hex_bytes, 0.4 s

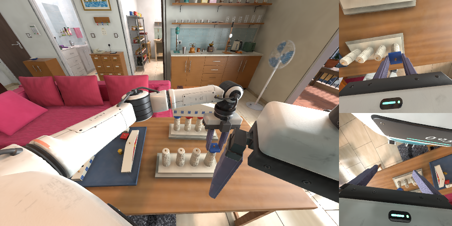R 138 220 41, 0 100 0, -87 0 49, 128. L 199 429 307, 0 99 -12, 100 0 0, 43. Base. Camera 593, 0 61 79, 100 0 0

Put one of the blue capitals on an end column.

80080080080080080000080780584A8008008008C3800800800
